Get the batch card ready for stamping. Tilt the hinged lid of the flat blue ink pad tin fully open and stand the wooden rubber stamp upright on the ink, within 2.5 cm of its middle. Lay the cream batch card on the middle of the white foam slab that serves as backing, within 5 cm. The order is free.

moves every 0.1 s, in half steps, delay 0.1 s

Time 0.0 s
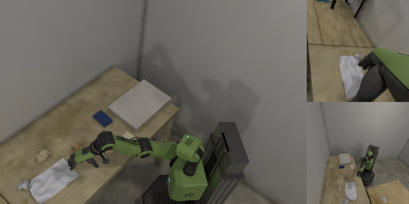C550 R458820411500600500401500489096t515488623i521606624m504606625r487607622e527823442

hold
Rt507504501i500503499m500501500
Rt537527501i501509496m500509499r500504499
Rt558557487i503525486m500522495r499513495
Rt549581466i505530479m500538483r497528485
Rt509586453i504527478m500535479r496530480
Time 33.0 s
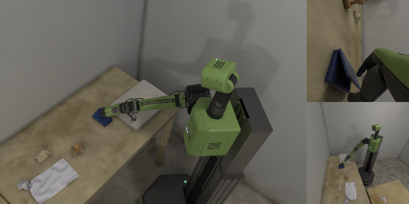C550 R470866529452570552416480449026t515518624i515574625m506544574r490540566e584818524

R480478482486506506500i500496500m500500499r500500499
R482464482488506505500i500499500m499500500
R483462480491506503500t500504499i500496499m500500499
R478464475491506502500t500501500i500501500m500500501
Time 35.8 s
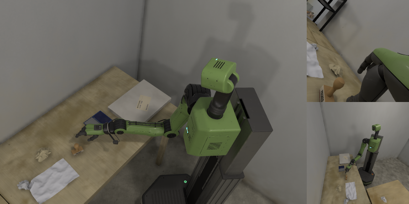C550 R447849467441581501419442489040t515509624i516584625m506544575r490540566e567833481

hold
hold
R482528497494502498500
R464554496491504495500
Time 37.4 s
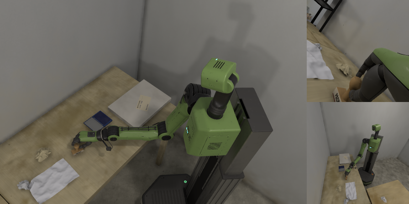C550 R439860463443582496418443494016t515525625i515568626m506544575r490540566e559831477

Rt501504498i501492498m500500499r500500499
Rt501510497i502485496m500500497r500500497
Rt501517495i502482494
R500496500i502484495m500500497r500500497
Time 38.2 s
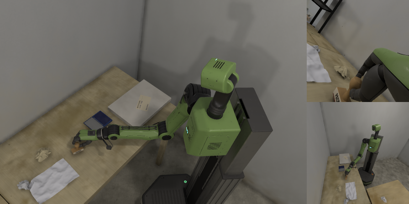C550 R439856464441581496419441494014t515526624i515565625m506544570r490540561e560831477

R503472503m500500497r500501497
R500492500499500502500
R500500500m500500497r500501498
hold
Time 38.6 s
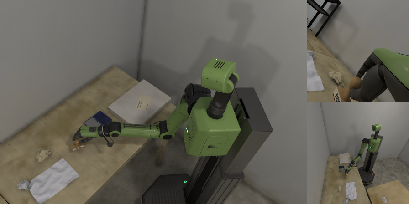C550 R440849465439579496421438494014t515526624i515565625m507544566r490541558e561831478

R502500507m500500497r499501499
R513506539499504502500
R528510575499506502500
R537510592501506502500
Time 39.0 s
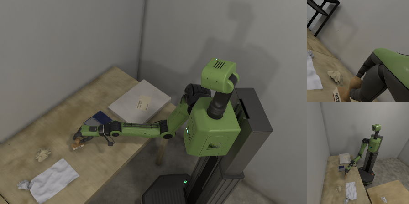C550 R441850468438578497422438496014t515526624i515565625m507544563r490542557e562832481

R539508595501506502500
R539506595
R539500593501502502500
R541496594
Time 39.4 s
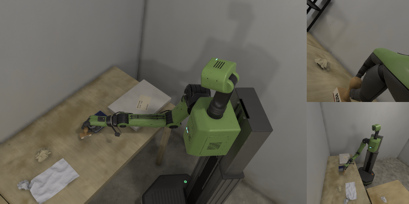C550 R450852488437578500422437498014t515526624i515565625m507544563r489542556e571830499

R541492594501500498500
R542494592502500494500
R542498590502498492500
R546506585501498490500
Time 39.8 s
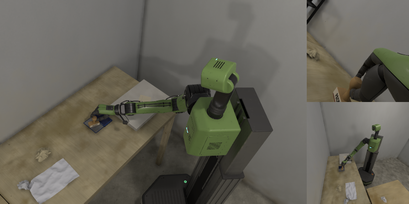C550 R459851509438578500422438498014t515526624i515565625m507544563r489542556e580821521

R542510575501498490500
R526514545500498494500
R508518515
R500520500498502501500
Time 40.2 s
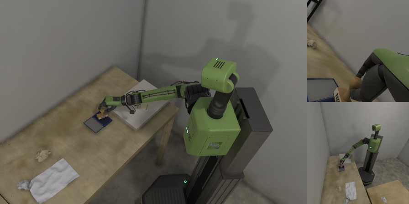C550 R468853524443582498418443496014t515526624i515565625m507544563r489542556e585809535

R499518498
R500512500
hold
hold
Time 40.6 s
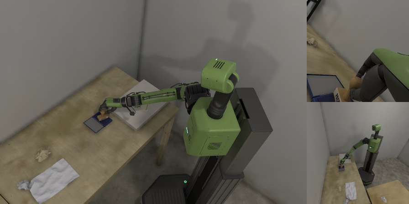C550 R468857524442582498418442497013t515526624i515565625m507544563r489542556e585811533

hold
Rt501508498i501492498
Rt501500500i500499500
Rt500498500i500501500
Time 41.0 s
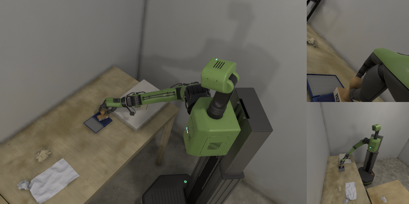C550 R468857524443582498418443497014t515526624i515566625m507544563r489542556e585811533

Rt500497500i500502500
Rt499496500i500503500
Rt500493500i500509500m500500503r500499502
Rt500493500i500510500m500499506r500499505
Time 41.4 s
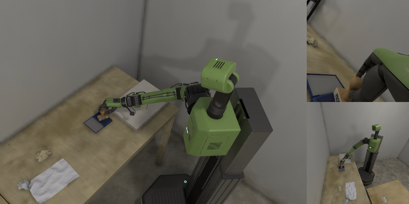C550 R468857524443582498418443497020t515522624i515570625m507544563r489542556e585811533

Ri500507500m500500506r500499505
Rm500500506r500499506
Rm500500505r501499505
R506492502499492504500t500496501i500503500m500500504
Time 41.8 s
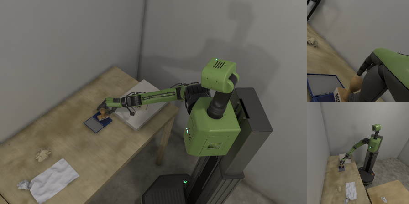C550 R468857524443582498418443497030t515516624i515578625m507543571r489541563e585811533

R516478503499480510500
R525468505496470513500t500494500i500506500
R527460506494466513500m500500501
R527454506495464509500
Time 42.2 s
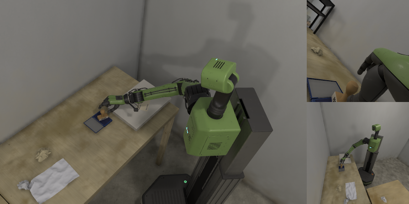C550 R472851524438577487424436485037t515511624i515583625m507544574r490540566e587805538

R525450505496464505500
R525446505495464503500
R525444505496464499500
R524444503497464497500
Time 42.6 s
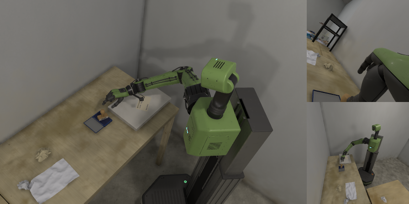C550 R477840525441574468433433468040t515509624i515584625m507543574r490540566e586791548

R524444503498464493500
R518456503498472493500
R508478500
hold
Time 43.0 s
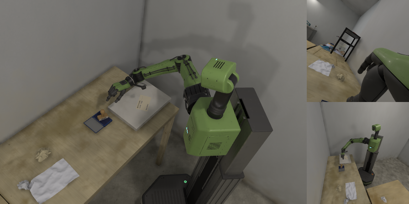C550 R482830525453576455439435455040t515509624i515584625m507543574r490540566e580776554

hold
hold
hold
hold
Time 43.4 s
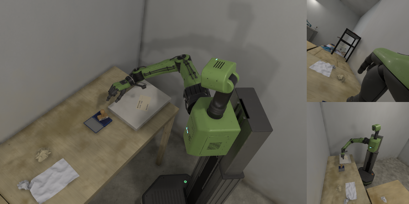C550 R482830525453576454439435455040t515509624i515584625m507543574r490540566e580775555

hold
hold
hold
hold
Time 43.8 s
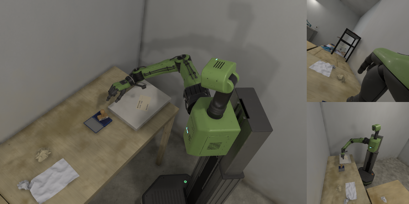C550 R482830525453576454439435455040t515509624i515584625m507543574r490540566e580775555

done
